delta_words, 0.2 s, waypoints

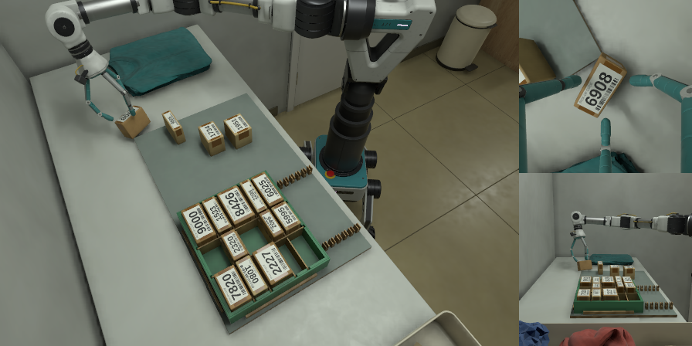R -443 798 807, 26 96 -14, -82 29 49, 76, tips 0 -44 199, 38 22 200, -38 23 200. Base. Camera 875, -1 82 57, 100 1 0

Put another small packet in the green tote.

R right 3 down 11 near 2 tipaway 0 open 1i500500500m499500500 B500500500
